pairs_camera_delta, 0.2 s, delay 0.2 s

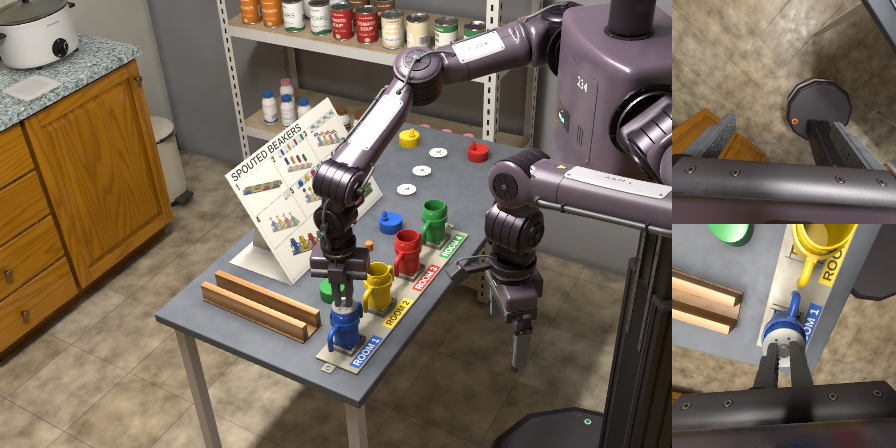R 15 153 1607, 8 81 58, 98 5 -19, 12. L 271 171 1253, 8 81 58, -12 -57 81, 110. Base. Camera 1183, -8 -81 -58

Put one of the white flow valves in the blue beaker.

R: position x=+0 y=+0 z=+0 grip=+15 | L: position x=+0 y=+0 z=+0 | base forward=+0 left=+0 turn_left=+0.0
